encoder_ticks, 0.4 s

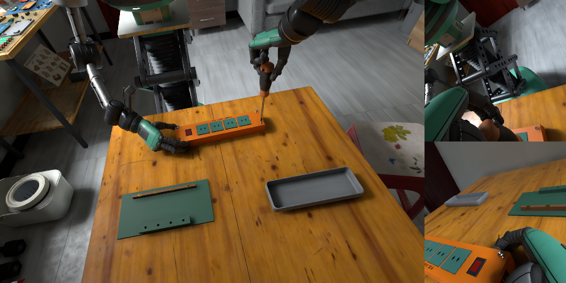R joints 15 14 -27 87 69 -41 4, 468 48 705, -20 81 -55, 97 24 0, 68, tips 15 6 125, 23 90 125, 6 88 125, -10 43 56, -22 42 51. L joints 109 49 -114 68 130 -106 -139, 480 319 903, -2 -6 -100, 91 42 -4, 24, tips 14 -27 124, 23 -65 125, 6 -67 126, -10 -43 56, -21 -38 54. Torso joints 217. Base. Camera 961 143 1237, -64 0 -77, 13 99 -10
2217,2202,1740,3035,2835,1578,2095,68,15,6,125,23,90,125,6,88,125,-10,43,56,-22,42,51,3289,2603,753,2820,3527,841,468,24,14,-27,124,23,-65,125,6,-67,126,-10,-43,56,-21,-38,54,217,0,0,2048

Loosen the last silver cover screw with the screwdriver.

2218,2201,1740,3032,2837,1577,2094,53,18,36,121,23,74,125,5,72,123,-10,42,56,-21,41,51,3291,2539,742,2815,3419,764,252,9,17,-54,115,22,-54,121,6,-52,120,-11,-43,55,-20,-38,54,218,0,0,2048
